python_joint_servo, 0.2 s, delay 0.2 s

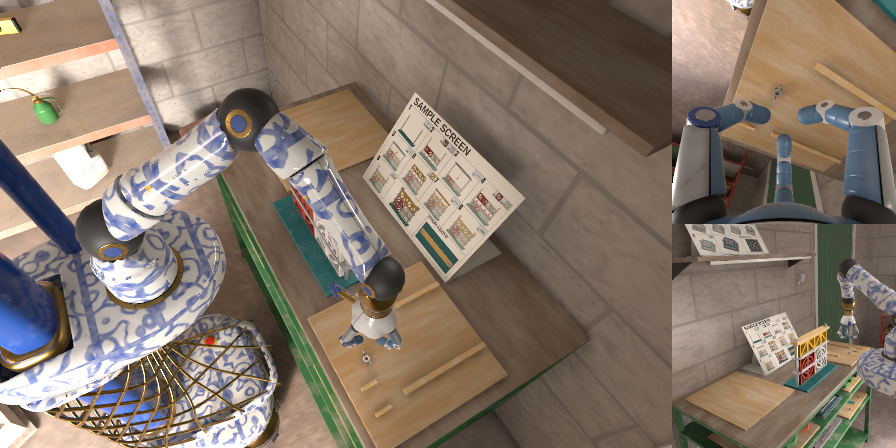R joints 9 51 -46 97 45 52 -72, 427 -321 122, -2 0 -100, 100 -2 -2, 34, tips 0 -25 133, 22 13 133, -21 12 133. Torso joints 583. Base. Camera 202 -577 992, 28 51 -81, 88 -48 0
arm.servo_j([0.149, 0.897, -0.807, 1.700, 0.779, 0.910, -1.258])
arm.gripper.move(0.034)
arm.move_thumb(0.000, -0.025, 0.133)
arm.move_index(0.022, 0.013, 0.133)
arm.move_middle(-0.021, 0.012, 0.133)
torso.move(0.583)
base.move(0.000, 0.000, 0.000)

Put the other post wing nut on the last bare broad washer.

arm.servo_j([0.253, 1.002, -0.690, 1.670, 0.832, 0.791, -1.396])
arm.move_index(0.021, 0.013, 0.133)
